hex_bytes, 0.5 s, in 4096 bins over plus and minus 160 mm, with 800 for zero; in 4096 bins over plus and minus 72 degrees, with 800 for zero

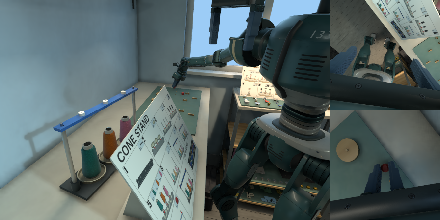R 88 439 1390, -31 91 28, 63 -2 78, 16. L 154 38 478, 0 100 0, -41 0 91, 110. Base. Camera 1295, 1 42 91, 100 -3 0

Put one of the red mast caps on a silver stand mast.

84B38A53E8637C36DFFFF800800800800800800000800800800
